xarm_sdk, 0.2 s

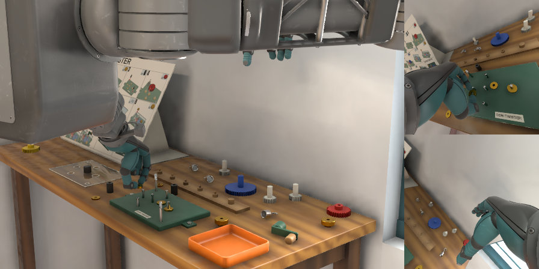R 514 -129 1134, 0 0 -100, 100 0 0, 96, tips 15 -12 123, 21 106 124, 4 106 125, -13 107 122. L 408 115 845, 0 0 -100, -98 -22 0, 6, tips 18 -31 107, 18 -61 108, 7 -43 66, -10 -41 59. Base. Camera -546 -700 1278, 80 54 -24, 56 -83 -1
right.set_servo_cartesian([514.2, -129.4, 1134.0, 180.0, 0.0, 90.0])
right.set_gripper_position(850)
right.move_thumb(14.9, -12.0, 123.1)
right.move_index(21.1, 105.6, 124.2)
right.move_middle(3.9, 106.3, 125.3)
right.move_ring(-12.5, 106.7, 121.6)
left.set_servo_cartesian([408.4, 114.9, 844.6, -180.0, -0.2, -77.5])
left.set_gripper_position(53)
left.move_thumb(17.7, -31.0, 106.9)
left.move_index(18.4, -60.6, 108.3)
left.move_middle(6.5, -43.5, 66.3)
left.move_ring(-9.9, -40.9, 58.7)
base.move(0.0, 0.0, 0.0)

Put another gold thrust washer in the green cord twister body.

right.set_servo_cartesian([514.0, -129.6, 1134.0, 180.0, 0.0, 90.0])
left.set_servo_cartesian([390.6, 100.8, 835.9, -180.0, -0.1, -77.4])
left.set_gripper_position(0)
left.move_thumb(18.1, -32.9, 104.7)
left.move_index(19.1, -56.6, 106.0)
left.move_middle(6.5, -43.9, 64.8)
left.move_ring(-9.9, -41.7, 57.9)
base.move(0.0, 0.1, 0.0)
